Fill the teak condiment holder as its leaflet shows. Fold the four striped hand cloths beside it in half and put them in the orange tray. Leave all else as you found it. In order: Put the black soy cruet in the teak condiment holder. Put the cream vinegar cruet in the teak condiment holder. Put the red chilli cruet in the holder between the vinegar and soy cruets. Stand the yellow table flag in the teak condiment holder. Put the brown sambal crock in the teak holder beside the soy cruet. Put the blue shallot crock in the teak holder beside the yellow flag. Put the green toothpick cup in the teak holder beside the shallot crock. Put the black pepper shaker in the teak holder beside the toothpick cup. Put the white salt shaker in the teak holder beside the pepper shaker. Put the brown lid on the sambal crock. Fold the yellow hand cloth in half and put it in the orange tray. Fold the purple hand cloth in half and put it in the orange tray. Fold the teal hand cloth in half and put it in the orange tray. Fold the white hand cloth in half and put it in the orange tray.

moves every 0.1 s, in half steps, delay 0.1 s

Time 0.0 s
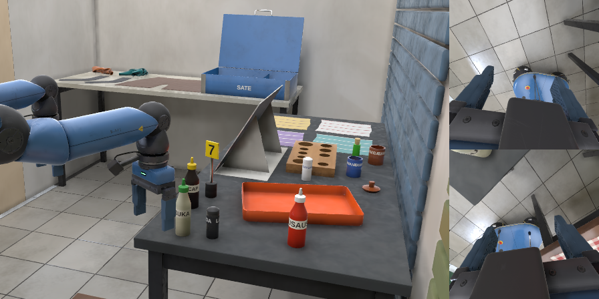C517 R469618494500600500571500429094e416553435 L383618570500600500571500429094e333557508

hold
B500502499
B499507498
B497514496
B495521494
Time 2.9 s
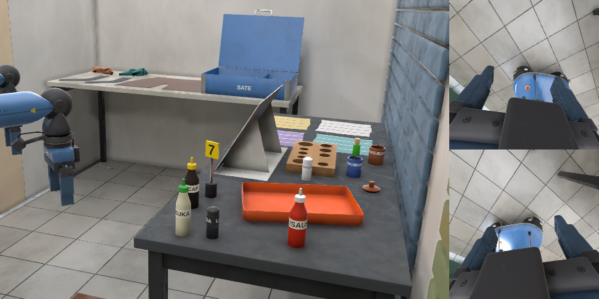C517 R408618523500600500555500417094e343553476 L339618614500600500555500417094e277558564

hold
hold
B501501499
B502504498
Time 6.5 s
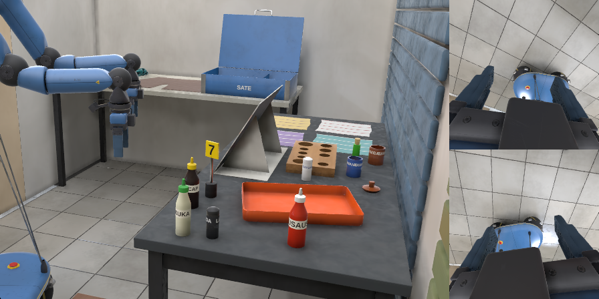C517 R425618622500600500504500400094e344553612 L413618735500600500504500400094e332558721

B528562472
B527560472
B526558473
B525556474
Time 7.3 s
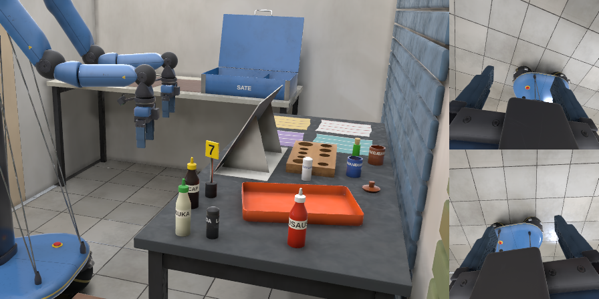C517 R440618648500600500488500401094e359553652 L447618762500600500488500401094e365557761

B519544480
B518541481
B517537483
B515534484
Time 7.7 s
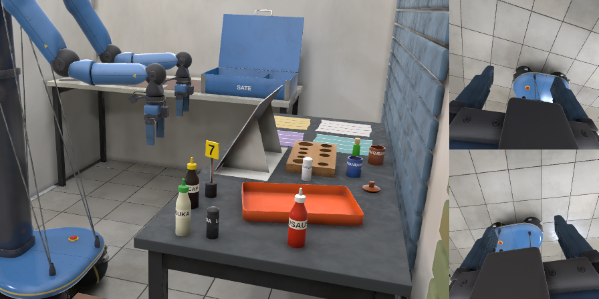C517 R447618657500600500482500402094e367553666 L461618770500600500482500402094e380557775

B514531485
B512528487
B510524490
B508520491
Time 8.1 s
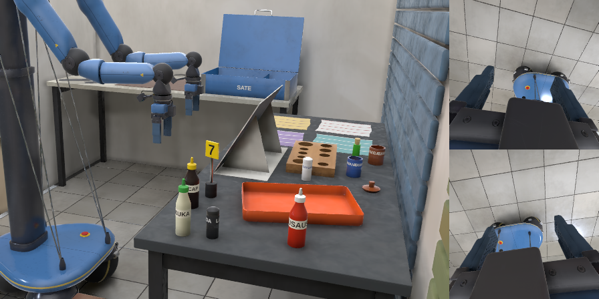C517 R452618663500600500477500403094e373553676 L471618775500600500477500403094e390557785

B507516492
B506513494
B504509496
B502505498
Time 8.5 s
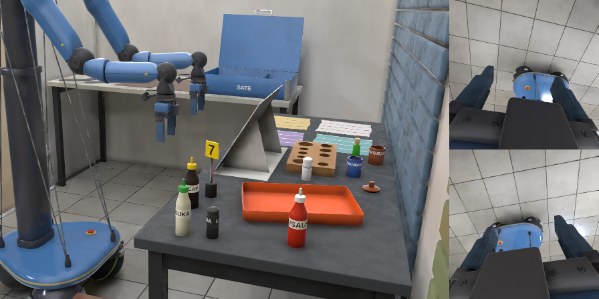C517 R454618666500600500475500403094e376553681 L476618778500600500475500403094e396557789

hold
hold
hold
hold
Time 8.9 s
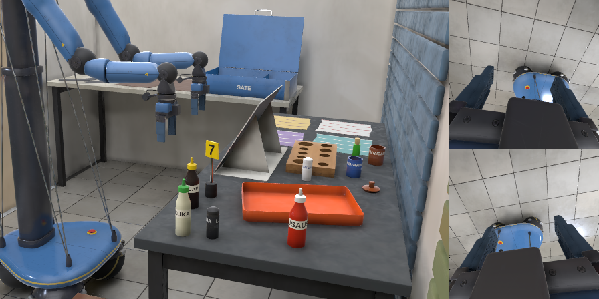C517 R455618666500600500475500403094e377553682 L476618778500600500475500403094e397558790

hold
hold
R512492510497498494500
R524484520496496487500
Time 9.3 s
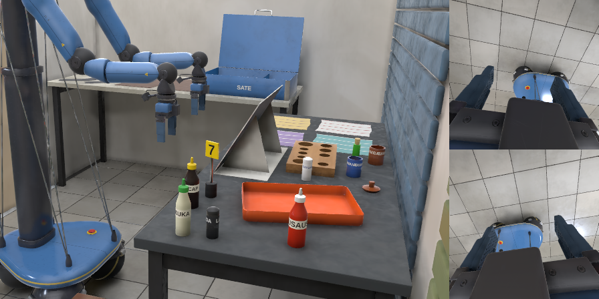C517 R455618666500600500475500403094e377553682 L476618778500600500475500403094e397558790

R533476531492494479500
R541472540490494473500
R546468543489494471500
R546468543491492471500
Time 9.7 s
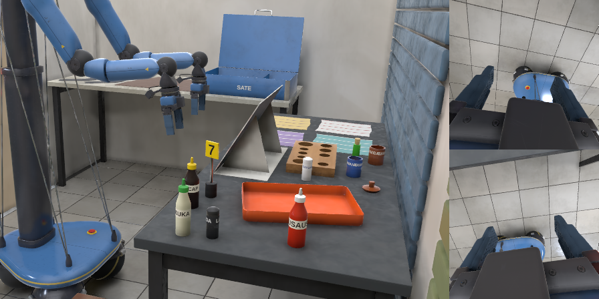C517 R463612674518598494479497402094e374555686 L476618778500600500475500403094e397558790

R545468541491492471500
R545468541491494471500
R546468543489494471500
R546466543489492471500
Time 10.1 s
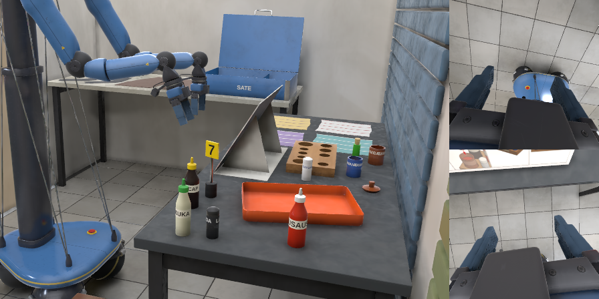C517 R474605683539591488484494402094e371557691 L476618778500600500475500403094e397558790

R546466543491492471500
R543468541491494473500
R532476531493494481500
R519484519496496487500
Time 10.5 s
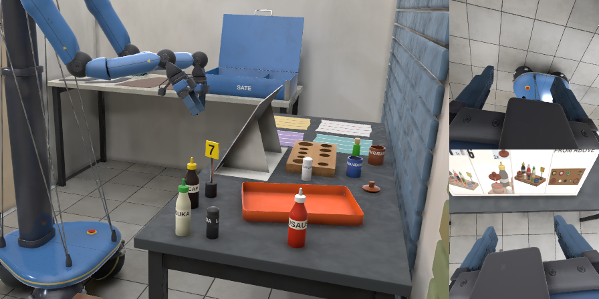C517 R483598693557580485487490401094e370558696 L476618778500600500475500403094e397558790

R509492507
hold
hold
hold
R508482499
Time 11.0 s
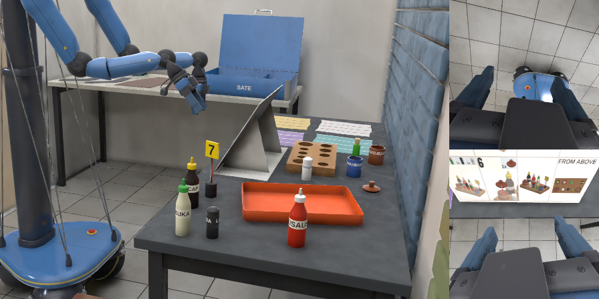C517 R485596694561578484488489401094e370558697 L476618778500600500475500403094e397558790

R519460495
R529438493
R535428490
R537422490
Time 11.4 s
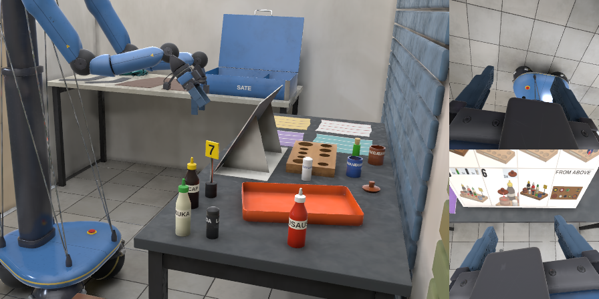C517 R489589693561578484488489401094e374555696 L476618778500600500475500403094e397558790

R537422490
R537420490
R535422490
R527442493
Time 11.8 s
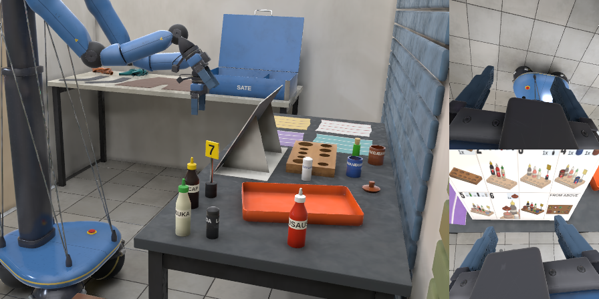C517 R497571691561578484488489401094e385547696 L476618778500600500475500403094e397558790

R515466495
R508484497
hold
R498498500
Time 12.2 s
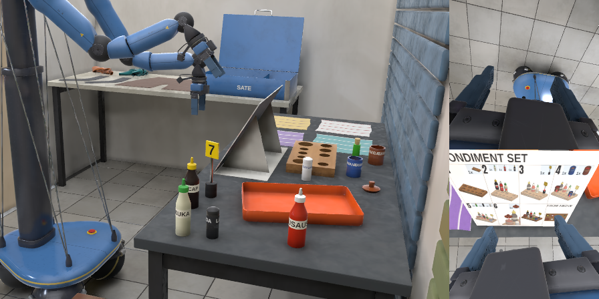C517 R502562690561578484488489401094e390542696 L476618778500600500475500403094e397558790

hold
E500502
R500500500 E496519
E490546
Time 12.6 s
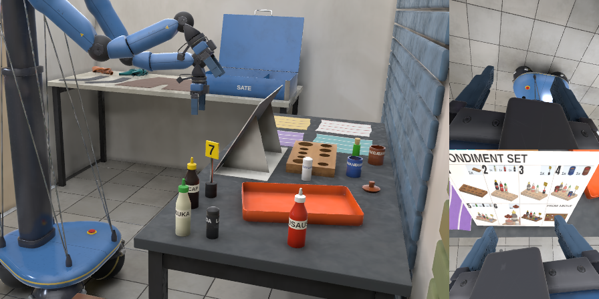C517 R502562690561578484488489401094e390542696 L476618778500600500475500403094e397558790

E484572
E482583
E484572
E490545
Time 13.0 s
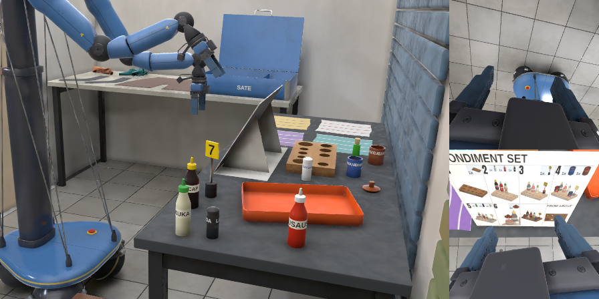C517 R502562690561578484488489401094e390542696 L476618778500600500475500403094e397558790

hold
hold
hold
hold
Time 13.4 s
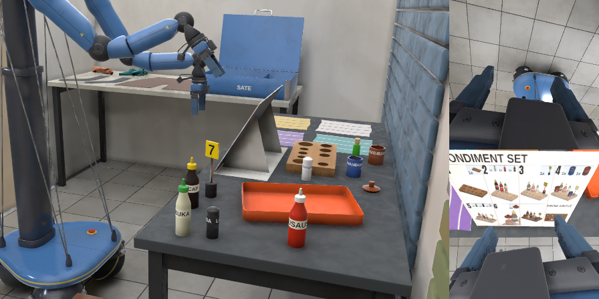C517 R502562690561578484488489401094e390542696 L476618778500600500475500403094e397558790

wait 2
R479508491501502502500 L483496484499504498500
R454516483501504504497 L466492465499510498497
R431524474504508507500 L450490449498514499500
R415528468506510509500 L438486436497516497494
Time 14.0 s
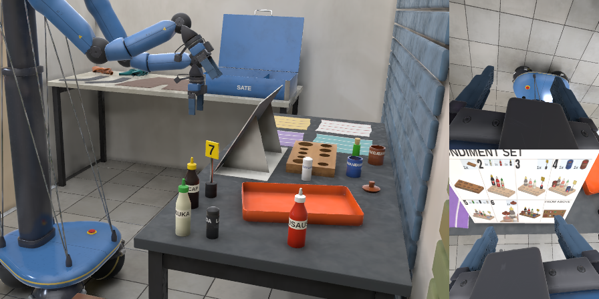C517 R497564688559579484487490401094e387546695 L473617775501600500472500404094e394559789

R410532465506512509500 L432486431497518495500
R410532463507512511494 L435486432497520495500
R412532465505512511500 L435488432497518497500
R413532467505512511500 L435488432496518499496
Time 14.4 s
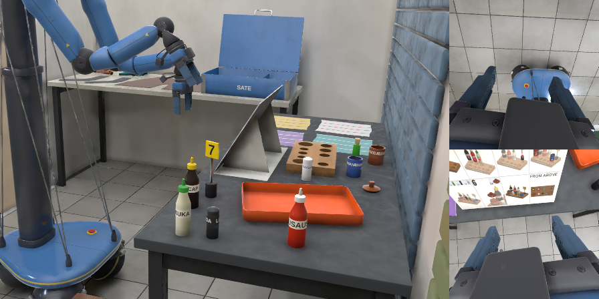C517 R478571680553583483479493402086e374555692 L459614760504600497458499409088e381564787

R413534467507510511500 L435488432495520497500
R412532465507510511496 L435486432497518497500
R410532465504512509500 L435486432497518497500
R410532465504512509497 L435486432497518497496
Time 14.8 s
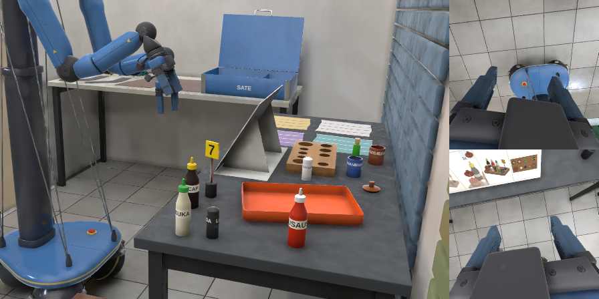C517 R458578673545588483472496404082e361562689 L444611745506600494446498416084e372567786

R410532465507512511500 L435488432495518497500
R413532467507512511500 L435488432495520497497
R413532467505510511500 L435486432497520497500
R413532467505510511496 L435486432497518497500
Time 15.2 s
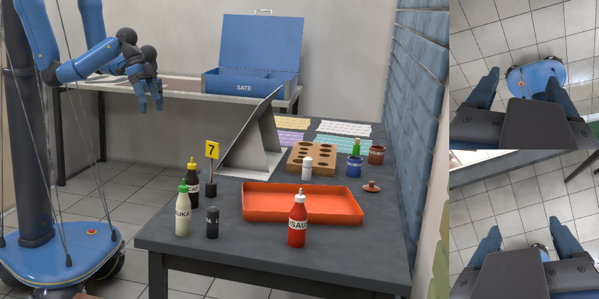C517 R438585665537592484463498407079e347567689 L430608729508599491434498425077e366568786

R411532467507512511500 L434486430495518497500
R411532467506512509500 L434488430495518497496
R411532467504512509500 L434486430497518497500
R413530467505512511496 L435486432497518497500
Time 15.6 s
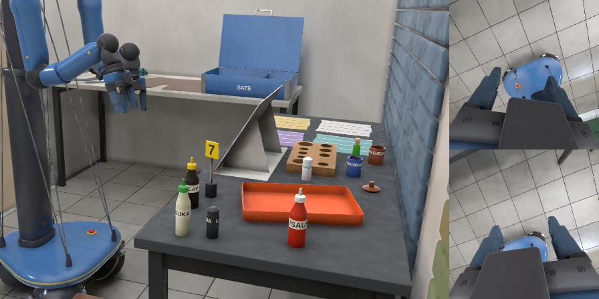C517 R419592658529595486456500410075e333569690 L415605714510599487424499435073e363568783

R413530467507510511500 L435488432495520497500
R417530468506510509500 L438488436495518497497
R436522475504508507500 L454490452498514499500
R461514485502506506500 L472494470498508499500
